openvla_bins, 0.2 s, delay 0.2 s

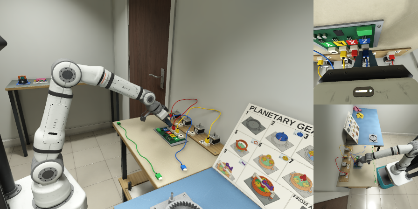R 68 107 1018, 53 64 56, -48 -32 82, 17. Camera 495, 4 -94 -35

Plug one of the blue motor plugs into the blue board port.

128 131 129 128 128 128 0
